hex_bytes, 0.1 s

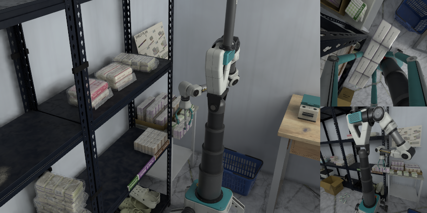R 165 1299 2050, 0 100 0, 88 0 -47, 67, tips 0 -40 201, 34 21 201, -33 21 201. Base. Camera 2117, 0 49 87, 100 0 0

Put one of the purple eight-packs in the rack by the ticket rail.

800800800800800800B4080080080080080080080080080080092F800
